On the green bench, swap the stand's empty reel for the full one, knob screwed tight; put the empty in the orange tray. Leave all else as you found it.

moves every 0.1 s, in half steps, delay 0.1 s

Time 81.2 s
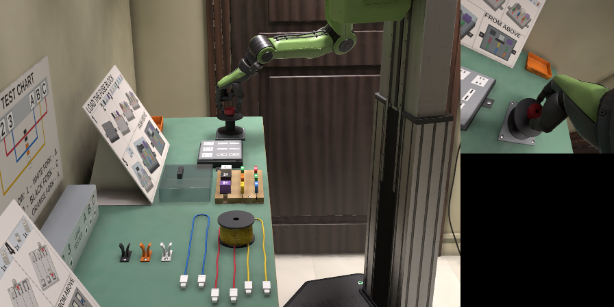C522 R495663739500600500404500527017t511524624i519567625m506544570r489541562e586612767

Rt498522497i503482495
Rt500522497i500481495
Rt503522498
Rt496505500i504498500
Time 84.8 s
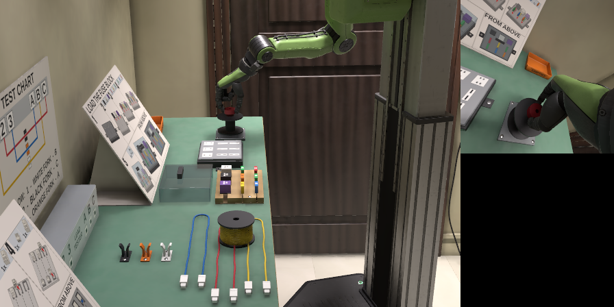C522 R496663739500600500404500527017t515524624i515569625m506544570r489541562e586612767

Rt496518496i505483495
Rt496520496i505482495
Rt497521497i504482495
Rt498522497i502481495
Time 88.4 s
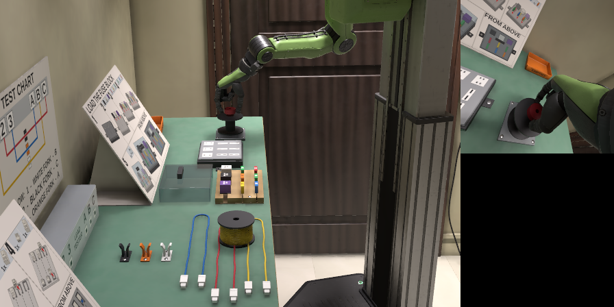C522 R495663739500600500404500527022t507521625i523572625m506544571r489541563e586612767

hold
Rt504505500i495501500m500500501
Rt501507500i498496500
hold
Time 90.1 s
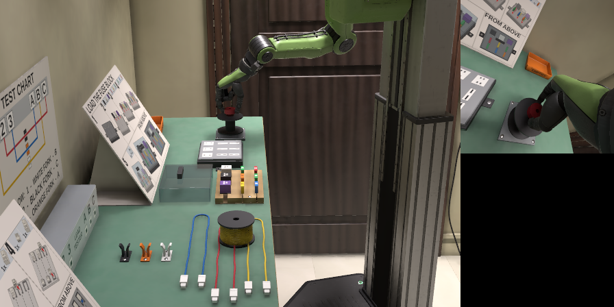C522 R496663739500600500404500527018t515524625i515570625m506544566r490541558e586612767

hold
hold
Rm500501499r499501499
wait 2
Rt501507499i501493499m500500501r500500501
Rt500498500i500503500m500499502r500499502
Rt500495500i500505500m500499503r501499503
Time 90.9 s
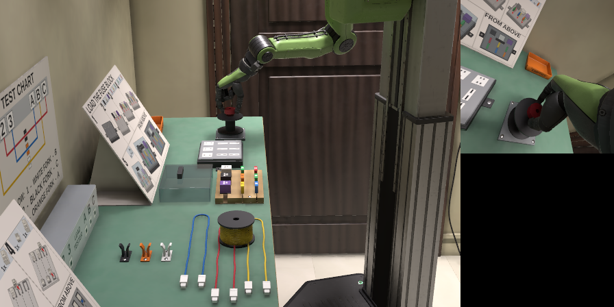C522 R496663739500600500404500527019t515523625i515570625m506544563r490542557e586612767

Ri499504500m500500503
Rt502498500r500500502
Rm500500502r500500502
Rm500500502
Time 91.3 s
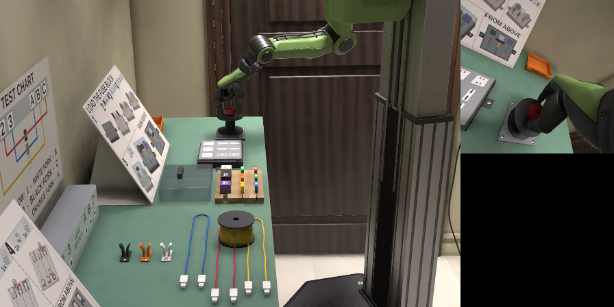C522 R495663739500600500404500527025t517519625i514574625m506544567r490541561e586612767

Rt501504500i500497500
Rt500509499i501491499r500500501
Rt500513498i501487498m500500501
Rt497512498i501489498
Ri502490498r500500501
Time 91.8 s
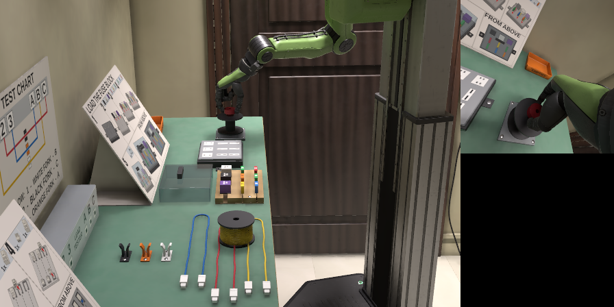C522 R495663739500600500404500527018t517523625i514569625m506544569r490541562e586612767

Rt495511498i503490498m500500501
Rt494512498i505489498
Rt493513498i507489498
Rt493514498i507488497
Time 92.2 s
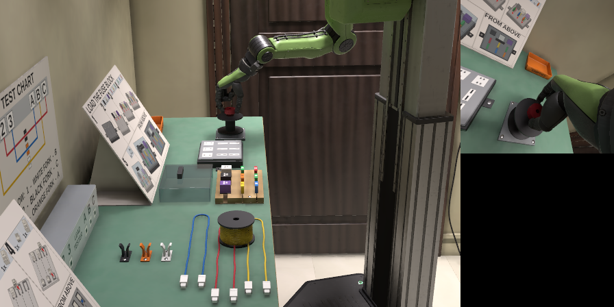C522 R496663739500600500404500527017t511524625i520568626m506544569r490541562e586612767

Rt493516498i505487497
Rt495516499i503487498
Rt498516499i501487498
Rt495505499i504497500
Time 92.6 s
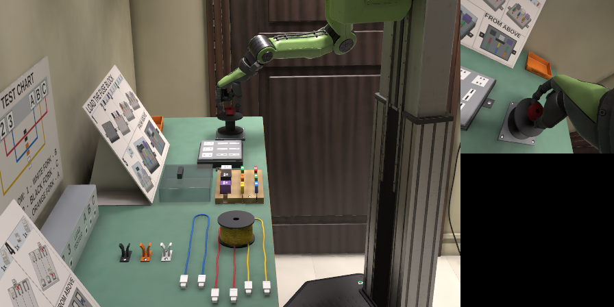C522 R496662739500600500404500527010t500528625i530562626m506544569r490541562e586612767

Rt495502499i505501500
Rt495500499i504503500
Rt500497500i501505500m500500501
Rt508492501i493509500
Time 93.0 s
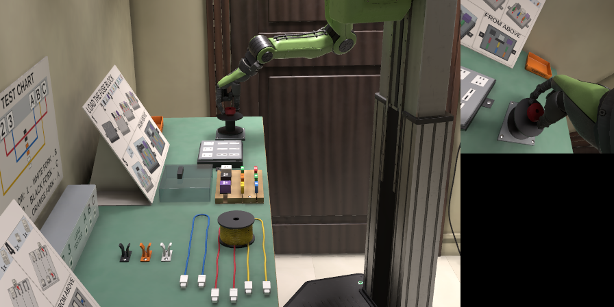C522 R495663739500600500404500527011t495529624i535565626m506544570r490541562e586612767

Rt516490501i484510500
Rt519492500i481507500
Rt514498499i487501500
Rt507506499i495494499
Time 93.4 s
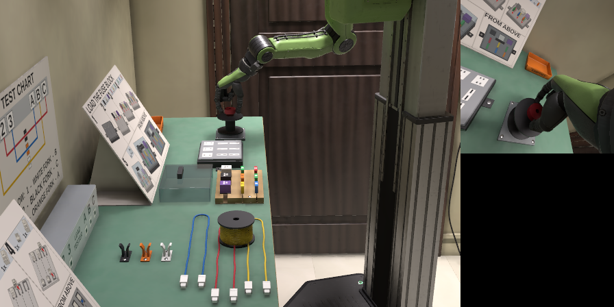C522 R495663739500600500404500527024t515520625i515574626m506544570r490541562e586612767

Rt502511498i500488498
Rt501513498i502487498
Rt498511498
Rt496511498i502490498
Rt495511498i504490498
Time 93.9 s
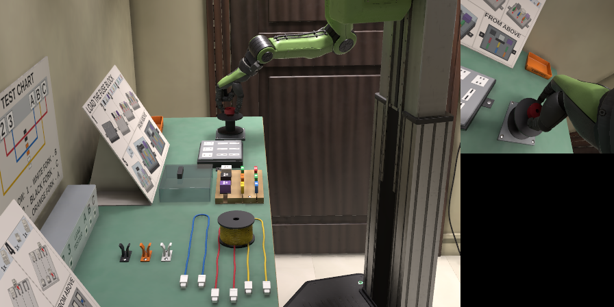C522 R496663739500600500404500527018t516523625i515569625m507544570r490541562e586612767

Rt494513498i506489497
Rt493514498i507488497
Rt493515498i506487497
Rt495517499i505487498
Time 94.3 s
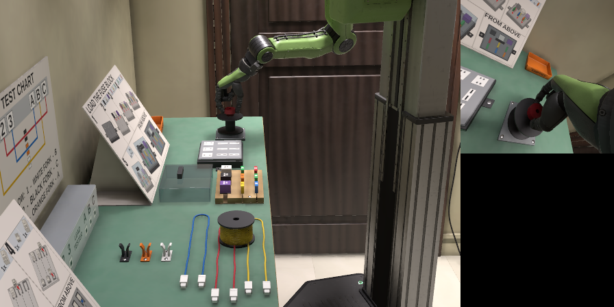C522 R496663739500600500404500527016t508524625i523567625m506544570r490541562e586612767

Rt497517499i502487498
Ri500488498
Rt495503499i504500500
Rt495500499i505503500
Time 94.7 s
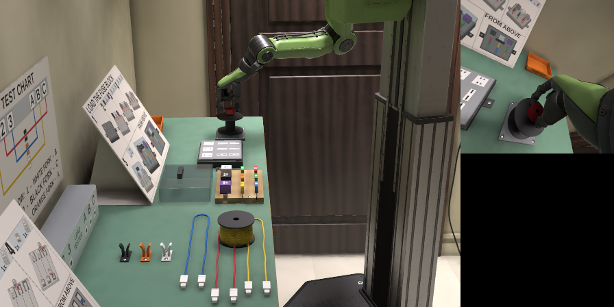C522 R496662739500600500404500527008t498530625i531561626m506544570r490541562e586612767

Rt497498500i503505500
Rt504494500i496508500
Rt513491501i487509500
Rt519492500i481508500
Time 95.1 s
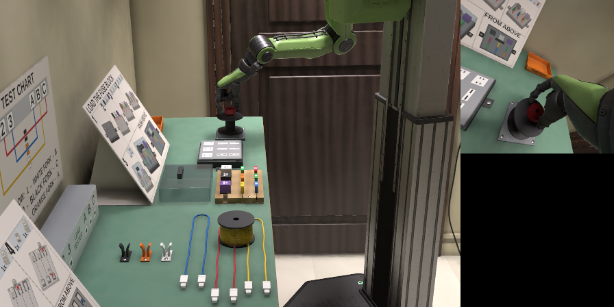C522 R495663739500600500404500527018t501525625i529570626m506544570r490541562e586612767

Rt517496500i485503500
Rt510502499i492497499
Rt504509499i499490499
Rt501513498i501487498
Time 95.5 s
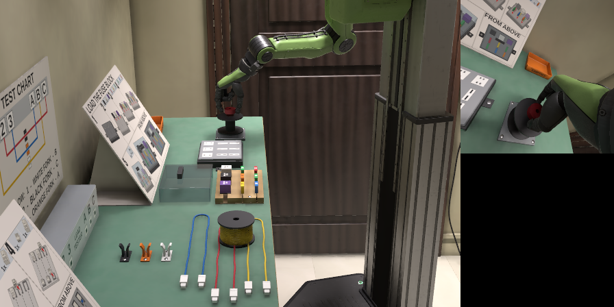C522 R495663739500600500404500527021t517522625i514572625m506544570r490541562e586612767

Rt498512498i502489498
Rt497511498
Rt495511498i503490498
Rt494512498i505489498
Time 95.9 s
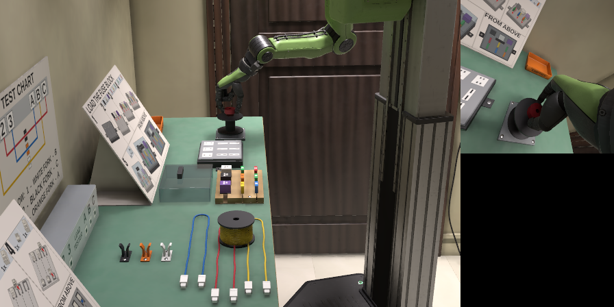C522 R496663739500600500404500527018t515523625i516569625m506544570r490541562e586612767

Rt493513498i506489498
Rt493515498i507488497
Rt494516498i505487497
Rt496517498i504487497
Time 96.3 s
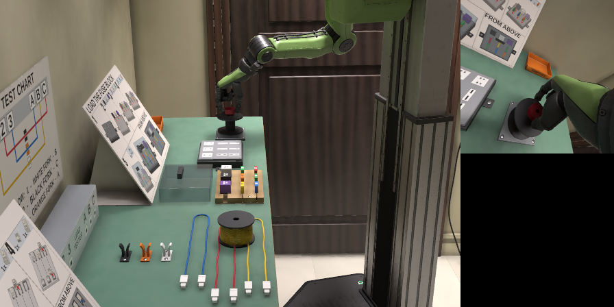C522 R496663739500600500404500527014t504526625i526565625m506544570r490541562e586612767

Rt498517499i501488498
Rt495505499i504498500
Rt495501499i505502500
Rt496500499i504504500
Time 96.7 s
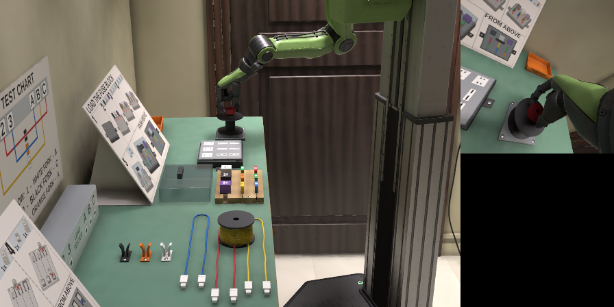C522 R496663739500600500404500527009t497529625i533562625m506544570r490541562e586612767

Rt500496500i499506500
Rt510492500i491509500
Rt518491500i483509500
Rt519493500i482506500
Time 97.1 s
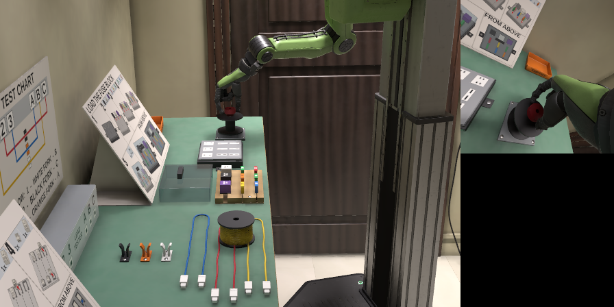C522 R495663739500600500404500527020t505523625i525572625m506544570r490541562e586612767

Rt512499500i489500500
Rt505507499i496493499
Rt502512498i501488498
Rt498512498i502488498
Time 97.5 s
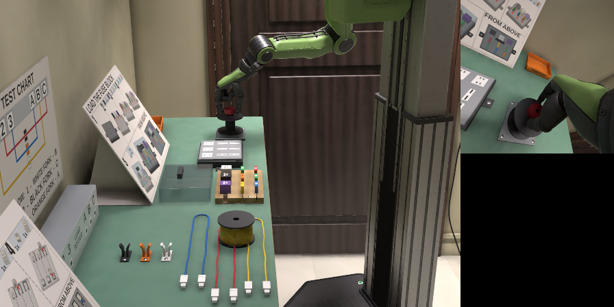C522 R496663739500600500404500527019t516523625i515569625m506544570r490541562e586612767

hold
Rt496511498i502490498
Rt495511498i504490498
Rt494513498i506489498
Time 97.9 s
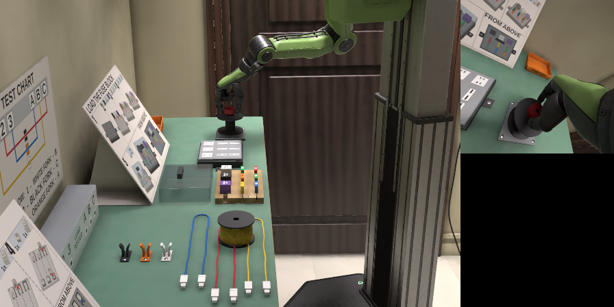C522 R496663739500600500404500527018t513523625i517569625m506544570r490541562e586612767

Rt493514499i507488498
Rt494516499i506487498
Rt495517498i504487497
Rt498517498i502487497
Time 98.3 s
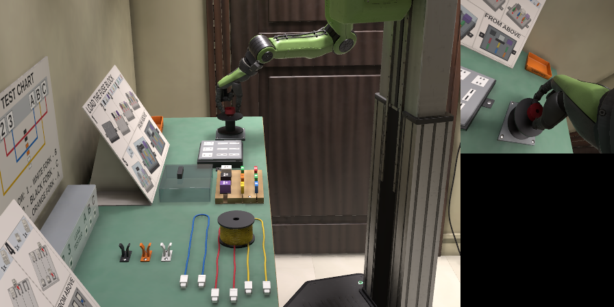C522 R496662739500600500404500527012t502527625i528564626m506544570r490541562e586612767

Rt495506499i504497500
Rt495502499i504501500
Rt495500499i504504500
Rt498498500i502505500
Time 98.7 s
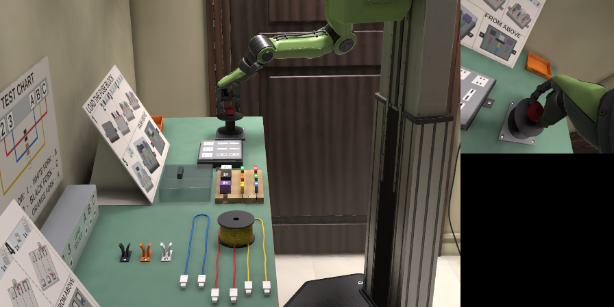C522 R496663739500600500404500527010t495529624i533563625m506544570r490541562e586612767

Rt506494500i495508500
Rt516491500i486509500
Rt520492500i481507500
Rt515496500i486502500
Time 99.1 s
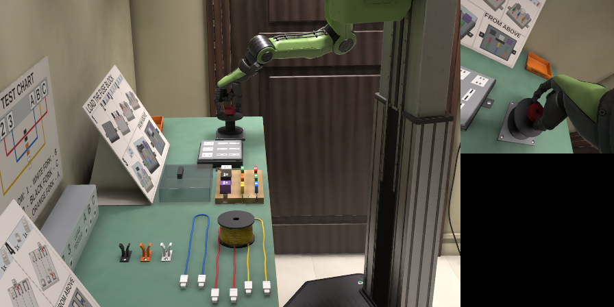C522 R495663739500600500404500527023t509521625i521573626m506544570r490541562e586612767

Rt508504500i494495500
Rt503510499i500489499
Rt501513498i501487498
Rt498511498i501490498
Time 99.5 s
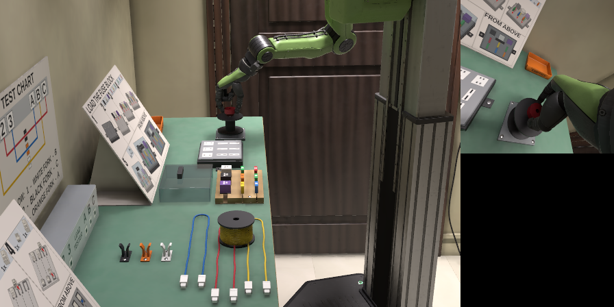C522 R496663739500600500404500527018t516524625i515569625m506544570r490541562e586612767

Rt497511498i502490498
Rt495511498i504490498
Rt494512498i506489498
Rt493513498i506489497
Rt493515498i506488497
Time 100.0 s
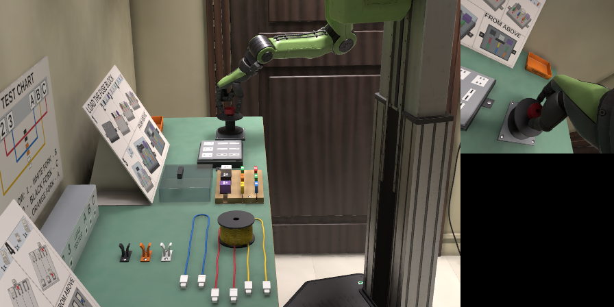C522 R496663739500600500404500527017t511524625i520568626m506544570r490541562e586612767

Rt495516498i505487497
Rt497517499i503487498
Ri501488498
Rt496504499i504499500
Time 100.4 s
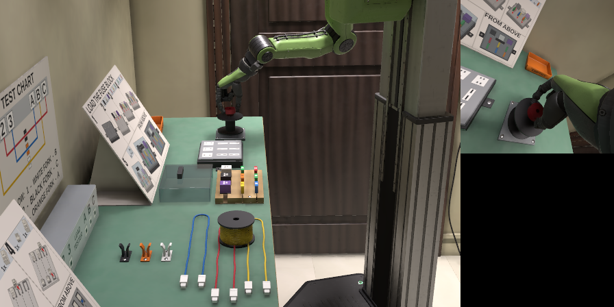C522 R496663739500600500404500527010t500528625i530562625m506544570r490541562e586612767

Rt495501499i505503500
Rt496499499i504504500
Rt502495500i498507500
Rt512492501i489509500
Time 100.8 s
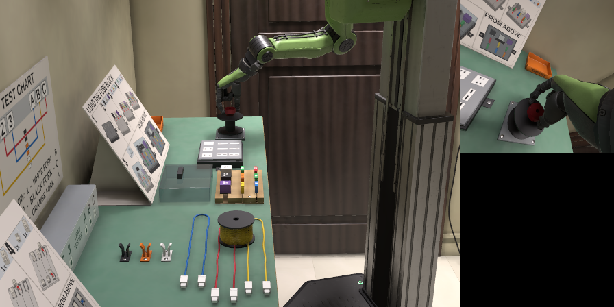C522 R495663739500600500404500527011t495529624i535565625m506544570r490541562e586612767

Rt519491500i482509500
Rt518494500i484505500
Rt511501499i491498499
Rt504508499i497491499
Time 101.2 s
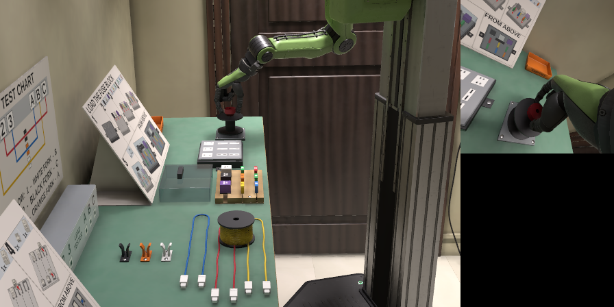C522 R495663739500600500404500527024t515520625i516574626m506544570r490541562e586612767

Rt501513498i501487498
Rt497511498i501489498
hold
Rt496511498i503490498
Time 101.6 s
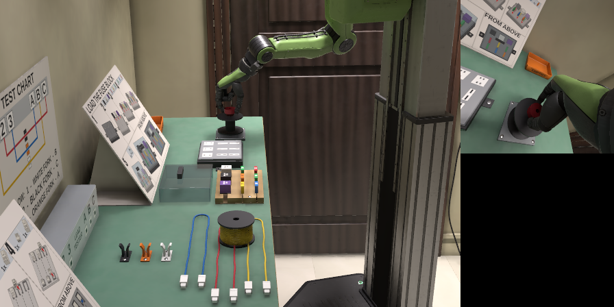C522 R496663739500600500404500527018t516524625i515569625m506544570r490541562e586612767

Rt495511498i505490498
Rt493513498i506489498
Rt493514499i507488498
Rt494516499i506487498
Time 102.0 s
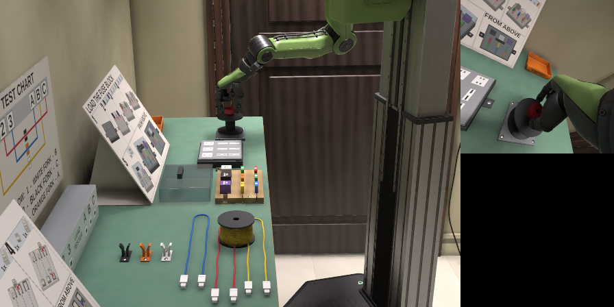C522 R496663739500600500404500527017t509524625i521568625m506544570r490541562e586612767

Rt496517499i504487498
Rt498516498i501488497
Rt495505499i504498500
Rt495502499i504501500
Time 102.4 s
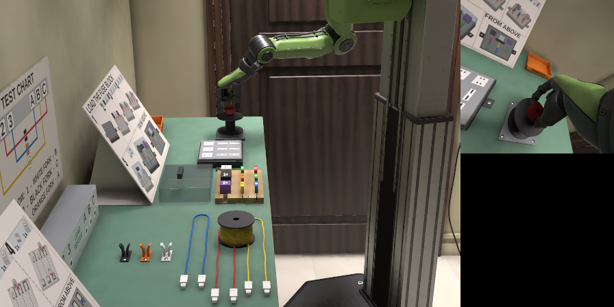C522 R496662739500600500404500527009t498529625i531562625m506544570r490541562e586612767

Rt495500499i504503500
Rt500497500i501505500
Rt508492501i493509500
Rt517490501i485510500
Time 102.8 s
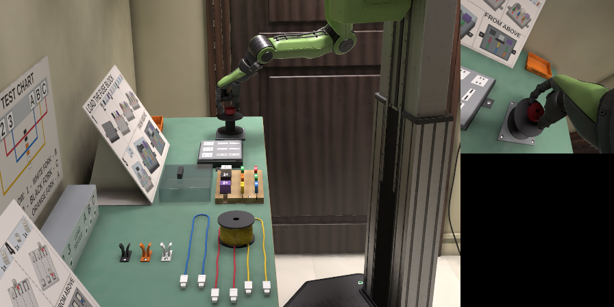C522 R495663739500600500404500527012t495528625i534566625m506544570r490541562e586612767

Rt519493500i481507500
Rt514498499i487501500
Rt507505498i495494499
Rt502511498i500488498
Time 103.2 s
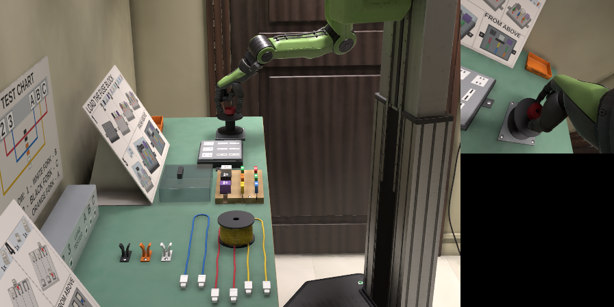C522 R495663739500600500404500527023t516521625i514574626m506544570r490541562e586612767

Rt501512498i502487498
Rt498511499
Rt496510498i502490498
Rt495511498i504489497
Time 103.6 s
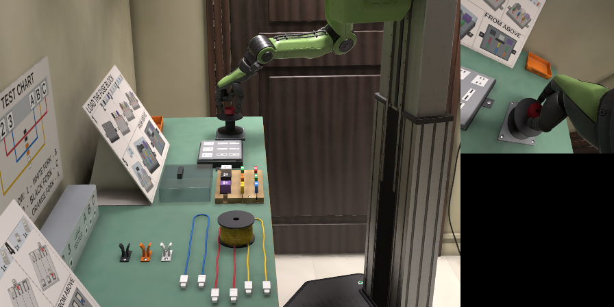C522 R496663739500600500404500527018t516524625i515569625m506544570r490541562e586612767

Rt494512498i506489497
Rt493514498i507488497
Rt493515499i506488498
Rt495516499i504487498
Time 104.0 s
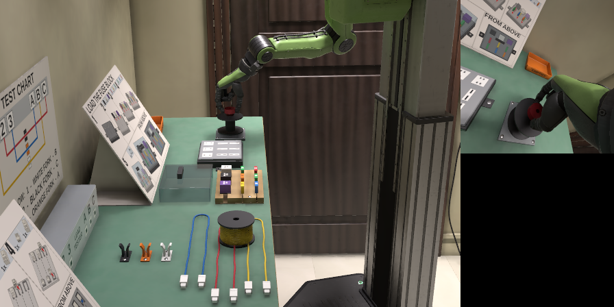C522 R496663739500600500404500527016t507525625i523567625m506544570r490541562e586612767

Rt497516499i502487498
Rt500515499i500488498
Rt496503499i505499500
Rt495500499i505503500
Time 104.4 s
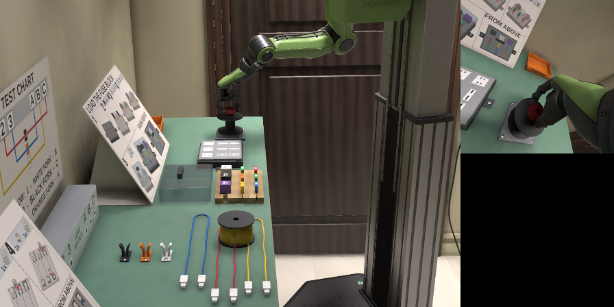C522 R496662739500600500404500527008t498529625i531561626m506544570r490541562e586612767

Rt497498500i503505500
Rt504494500i496508500
Rt514491501i488509500
Rt520491500i482508500
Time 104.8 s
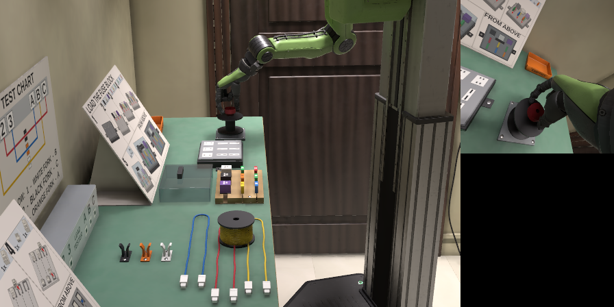C522 R495663739500600500404500527015t497526625i531568626m506544570r490541562e586612767

Rt517496500i485503500
Rt509502499i492497499
Rt503509499i498490499
Rt501513498i501487498
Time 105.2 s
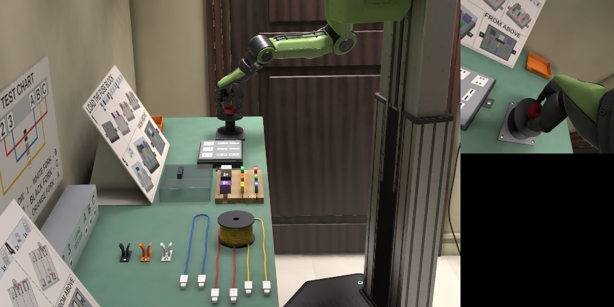C522 R495663739500600500404500527021t516522625i515572625m506544570r490541562e586612767

Rt498511498
Rt497511498i502490498
Rt496511498i504490498
Rt494512498i505489498
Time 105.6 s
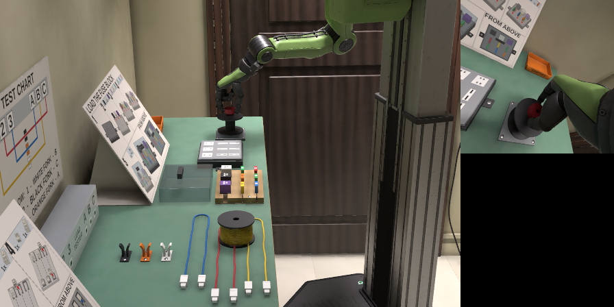C522 R495663739500600500404500527018t515524625i516569626m506544570r490541562e586612767

Rt493513498i506488497
Rt493515498i506487497
Rt494516498i506487497
Rt496517499i504487498
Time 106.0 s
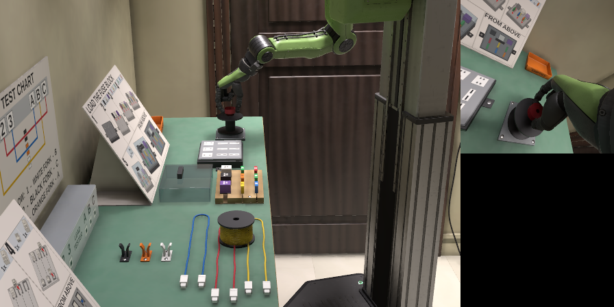C522 R496663739500600500404500527014t504526625i526565625m506544570r490541562e586612767

Rt499516499i501487498
Rt496504499i504498500
Rt495501499i504502500
Rt496499499i504504500
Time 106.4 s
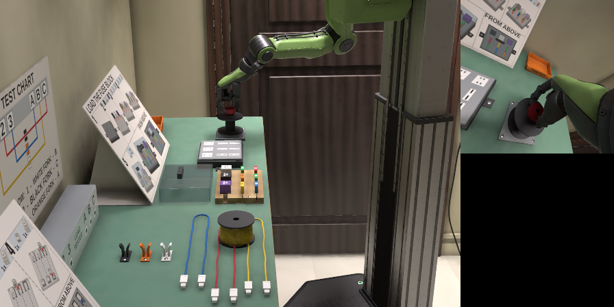C522 R496663739500600500404500527009t497529625i533562625m506544570r490541562e586612767

Rt501496500i499506500
Rt510492501i491509500
Rt518491501i483509500
Rt519493500i483506500
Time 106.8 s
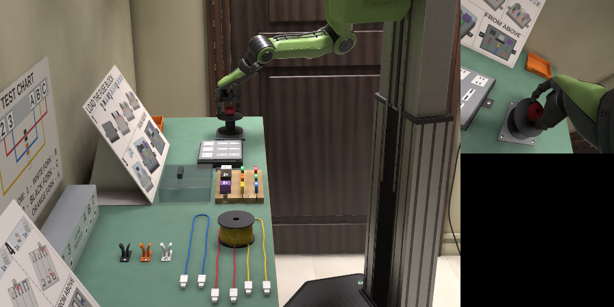C522 R496663739500600500404500527020t505523625i525572626m506544570r490541562e586612767

Rt512499499i489500499
Rt505506499i496493499
Rt501512498i500488498
Rt498512498i502488498
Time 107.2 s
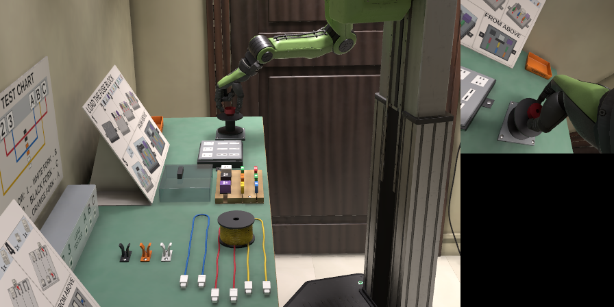C522 R496663739500600500404500527018t517523625i515569625m506544570r490541562e586612767

Rt497511498
Rt496511498i503490498
Rt495512498i504490498
Rt494513498i506489498
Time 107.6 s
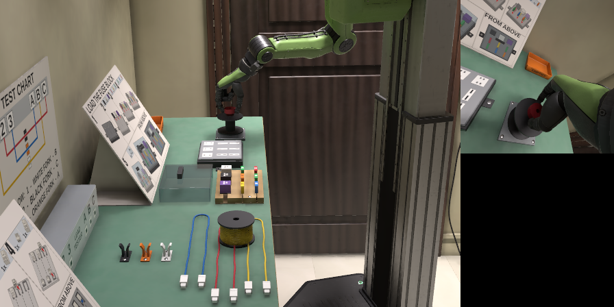C522 R496663739500600500404500527018t513523625i517569625m506544570r490541562e586612767

Rt493514498i506488498
Rt494515498i506487497
Rt495516499i504487498
Rt498517499i502487498
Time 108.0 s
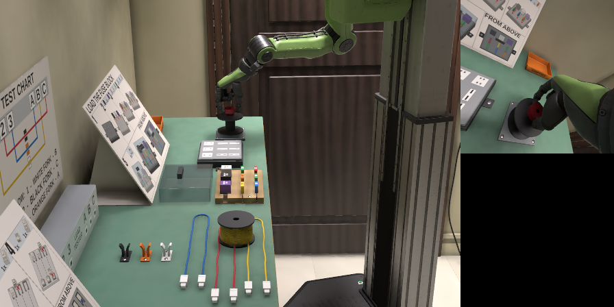C522 R496663739500600500404500527012t503526625i528564625m506544570r490541562e586612767

Rt495506499i504498500
Rt495503499i504501500
Rt495500499i504503500
Rt498498500i501504500
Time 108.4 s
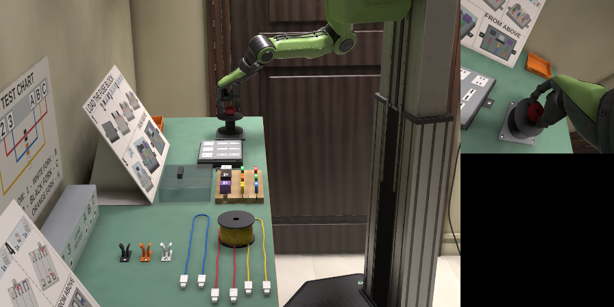C522 R496663739500600500404500527010t495529625i534563625m506544570r490541562e586612767

Rt506493500i494508500
Rt515491501i486509500
Rt520492500i482508500
Rt515497500i486502500
